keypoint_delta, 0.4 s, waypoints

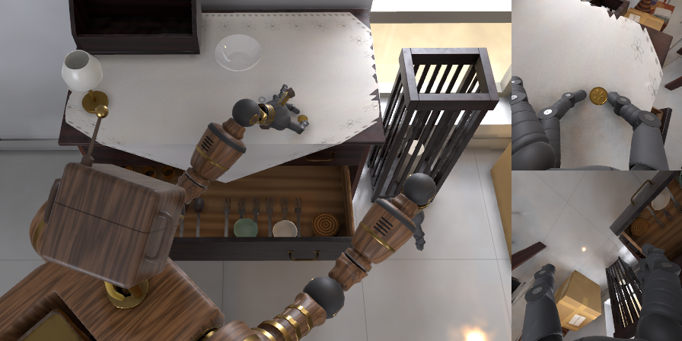R 380 1442 609, 0 100 0, -71 0 71, 126, tips 0 -75 145, 23 74 147, 0 74 147, -23 74 147. L 122 1420 957, 67 64 37, 48 1 -88, 31, tips 0 25 145, 23 -102 129, 0 -23 147, -23 -104 128. Camera 1829, -1 88 48, 100 1 0

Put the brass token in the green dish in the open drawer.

R500500499500500500500501501 L500504500496501506503501494t500496500i500499499m500505500r500501501
